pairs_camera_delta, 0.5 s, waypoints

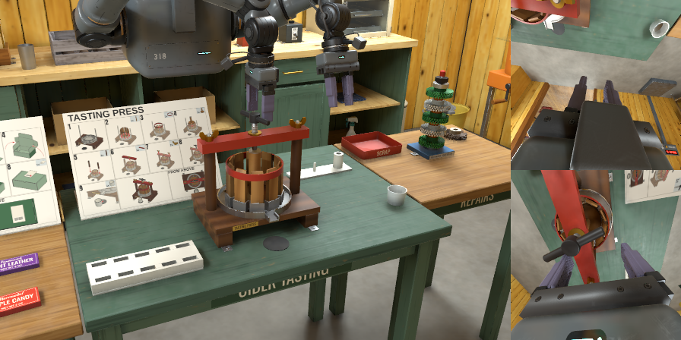R 11 -154 1361, -1 91 42, -39 -40 83, 88. L 215 -172 1299, 11 99 11, 94 -14 32, 34. Base. Camera 1518, 1 -91 -42

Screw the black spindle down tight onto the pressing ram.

R: position x=-13 y=+18 z=-37 rotation rx=-0.1 ry=+0.0 rz=-0.2 | L: position x=+0 y=+0 z=+0 | base forward=+0 left=+0 turn_left=+0.0
